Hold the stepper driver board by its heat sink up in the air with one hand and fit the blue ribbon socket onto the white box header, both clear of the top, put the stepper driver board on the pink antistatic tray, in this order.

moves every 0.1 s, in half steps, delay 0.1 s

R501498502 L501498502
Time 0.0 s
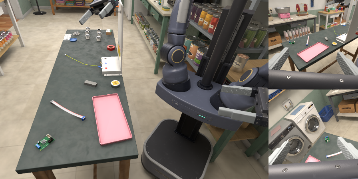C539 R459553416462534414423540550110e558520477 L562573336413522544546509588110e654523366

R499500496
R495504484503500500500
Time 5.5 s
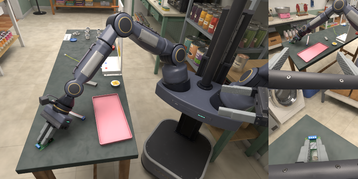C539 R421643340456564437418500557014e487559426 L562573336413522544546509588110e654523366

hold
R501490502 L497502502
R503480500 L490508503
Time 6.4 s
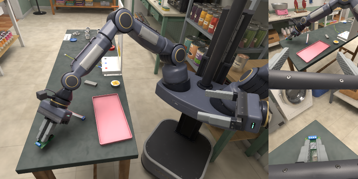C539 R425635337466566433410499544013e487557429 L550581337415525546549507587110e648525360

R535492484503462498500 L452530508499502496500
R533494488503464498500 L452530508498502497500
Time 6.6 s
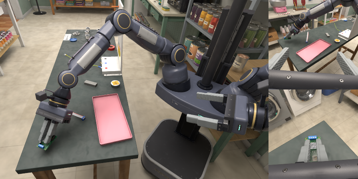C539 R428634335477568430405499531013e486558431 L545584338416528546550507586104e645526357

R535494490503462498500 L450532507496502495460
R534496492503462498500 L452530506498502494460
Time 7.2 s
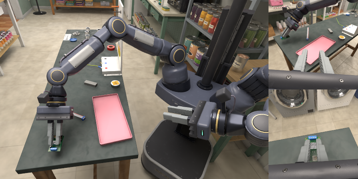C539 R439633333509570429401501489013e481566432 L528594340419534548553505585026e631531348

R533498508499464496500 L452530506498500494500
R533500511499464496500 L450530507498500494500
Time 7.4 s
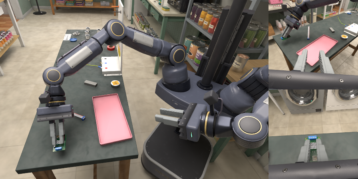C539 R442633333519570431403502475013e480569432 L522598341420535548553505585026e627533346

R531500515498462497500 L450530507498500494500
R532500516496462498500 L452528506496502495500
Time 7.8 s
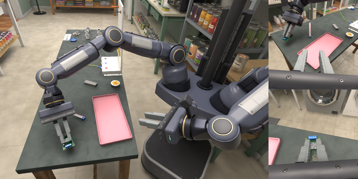C539 R448634337539568438414503449013e479576429 L511605342422540548554504584026e617538344

R532502526496464498500 L452528506498500494500
R529502529496464498500 L451528504498500497500
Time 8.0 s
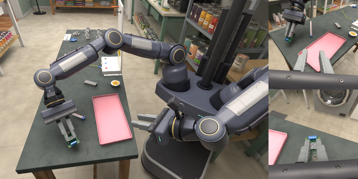C539 R451634339547567443421503438013e478578428 L505608342423542548554503584026e611540343

R528504531496462498500 L449530505498500497500
R527508530496466501500 L452530506498500494500
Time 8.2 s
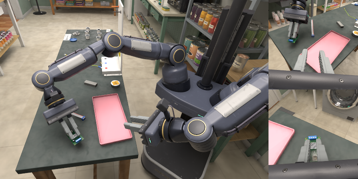C539 R454634343555566449431502428013e478581426 L499612343424543548555503584026e606543343

R525518527496472501500 L452528506498498494500
R518526521497480500500 L452526506496498495500
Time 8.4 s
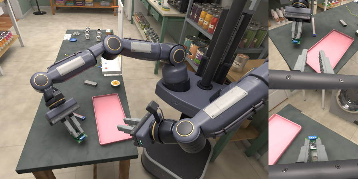C539 R457636346561565455440500420013e478583425 L493615343425546548555502584026e600546343

R511528512499490498500 L458526504496500495500
R506526505500496500500 L465522503499500496500
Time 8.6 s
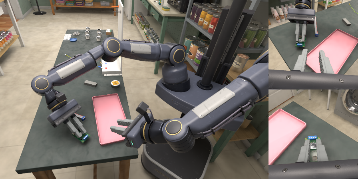C539 R458639347564564458446500416013e478586424 L488618344426548547555502584026e595550344

R504518502 L475514503
R501508502500500503513 L486508501499498498500
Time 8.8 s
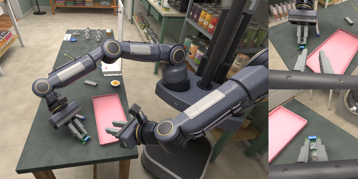C539 R458642348565564459446500416013e478587424 L484621344427549547555501584026e591553345

L496502501
R504498502500500500500
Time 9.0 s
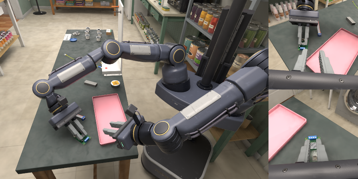C539 R458643348564564459446499416013e478588424 L483621344427550546554502584026e589554345

L503498500
hold
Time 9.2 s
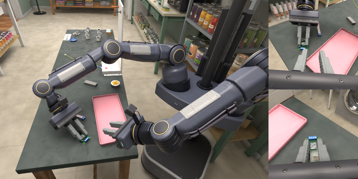C539 R458643348565564459446500416025e478588424 L483621344427550546554502584026e589554345

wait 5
L506496501
R506498501
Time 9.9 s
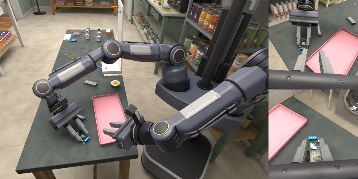C539 R458643348565564459446500416026e478588424 L483621344427550546554502584026e589554345

hold
R503498500
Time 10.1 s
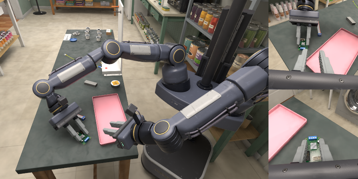C539 R459643348565564459446500416026e478588424 L483621344427550546554502584026e589554345

hold
hold
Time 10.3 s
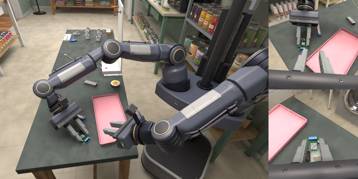C539 R459643348565564459446500416026e478588424 L483621344427550546554502584026e589554345

R501492502 L498500501
R501482504 L491504502
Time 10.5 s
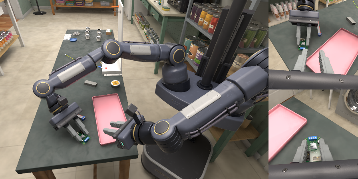C539 R458643348565564459446500416026e478588424 L483621344427550546554502584026e589554345

R496468508 L481512504499500498500
R492460516501498502505 L471518504498500497500
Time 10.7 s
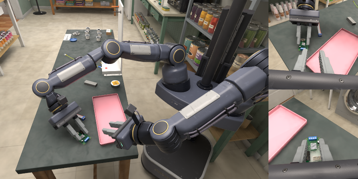C539 R458641348565564459446500416026e478587424 L482622344427550546554502584026e588555345

R485460531504498505500 L462522503496500495500
R479468550504496509500e497476527 L457524502498500494500
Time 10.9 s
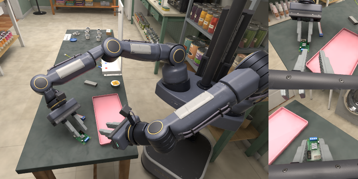C539 R457637350564565459447500415026e478585424 L478624345427551546554501584026e585557346

R475480571508494514500e496470542 L455524503498498494500
R473490585510494517500 L456526505496498495500
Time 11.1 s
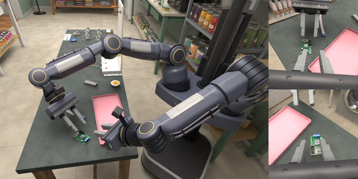C539 R454634355563568461448499415031e477582427 L474627345429553546554501584026e580562348

R475494581510494517500 L461522504498500497500
R477496574509494513500 L467520502498500497500
